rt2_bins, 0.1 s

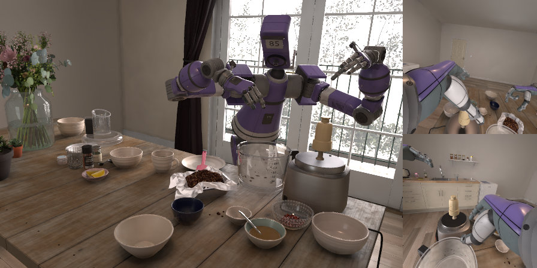R 504 -230 327, 6 58 -81, 93 26 25, 29, tips 15 16 124, 15 76 126, 7 44 74, -10 40 66. L 538 50 454, 3 -80 -59, -87 27 -41, 96, tips 15 12 123, 21 -106 124, 4 -106 125, -13 -107 122. Camera 1590 -619 539, -95 16 -28, 16 99 3

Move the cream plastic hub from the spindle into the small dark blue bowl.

0 138 134 130 136 133 118 179 128 128 128 128 128 128 128 128 128 128 128 128 128 128 128 128 128 128 0 128 128 128 128 128 128 128 128 128 128 128 128
